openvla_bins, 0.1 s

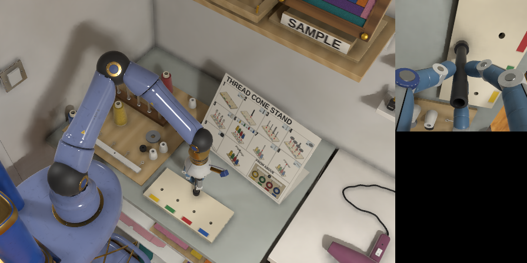R -2 170 1526, -4 57 82, -79 48 -38, 13, tips 0 -16 146, 12 6 147, -12 7 146. Base. Camera 1439, 4 -59 -80

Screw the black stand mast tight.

129 128 128 130 104 97 27 128 127 127 129 128 127 127 128 127 128 128 128
